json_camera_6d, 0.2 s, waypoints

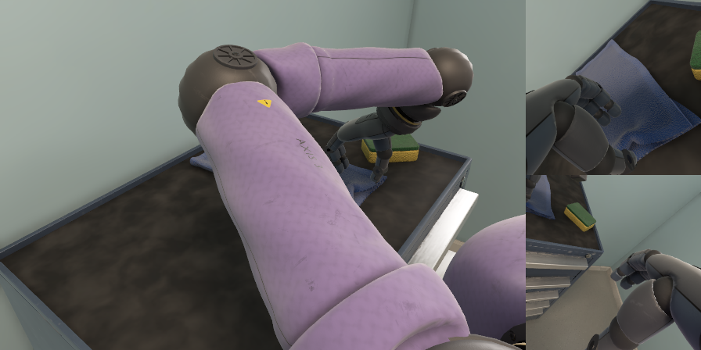R 447 -27 486, 2 85 53, -11 -52 84, 83, tips 17 -11 104, 26 92 107, 7 92 107. L 154 -10 671, 1 84 54, 82 30 -49, 43, tips 17 -11 105, 26 -69 106, 7 -69 106. Camera 407, -2 -85 -53
{"right": {"position": [0.447, -0.027, 0.486], "rotation": [-0.993, 0.080, -0.082, -0.112, -0.524, 0.844], "gripper": 0.083, "thumb": [0.017, -0.011, 0.104], "index": [0.026, 0.092, 0.107], "middle": [0.007, 0.092, 0.107]}, "left": {"position": [0.154, -0.010, 0.671], "rotation": [0.573, -0.446, 0.688, 0.820, 0.298, -0.489], "gripper": 0.043, "thumb": [0.017, -0.011, 0.105], "index": [0.026, -0.069, 0.106], "middle": [0.007, -0.069, 0.106]}}

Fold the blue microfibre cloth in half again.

{"right": {"position": [0.447, -0.027, 0.486], "rotation": [-0.993, 0.080, -0.082, -0.112, -0.525, 0.844], "gripper": 0.083, "thumb": [0.017, -0.011, 0.104], "index": [0.026, 0.092, 0.107], "middle": [0.007, 0.092, 0.107]}, "left": {"position": [0.152, -0.001, 0.677], "rotation": [0.573, -0.449, 0.686, 0.819, 0.342, -0.460], "gripper": 0.043, "thumb": [0.017, -0.010, 0.106], "index": [0.026, -0.070, 0.107], "middle": [0.007, -0.069, 0.106]}}
